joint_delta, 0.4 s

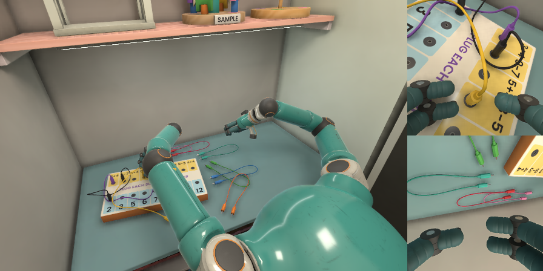R joints 94 74 -29 124 69 -88 -18, 573 -180 192, 66 20 -72, -1 97 26, 22, tips 0 -20 129, 12 19 131, -12 19 131. L joints 134 33 -110 51 84 -99 -129, 688 228 75, 10 68 -72, 97 10 22, 37, tips 0 28 130, 12 -28 131, -12 -24 130. Torso joints 300. Base. Camera -77 373 716, 72 -44 -54, -55 -84 -4

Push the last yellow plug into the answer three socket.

R500500500500500500500499t500501499i500500500m500500500 L505478464532452473549502t500501499i500500500m500497501
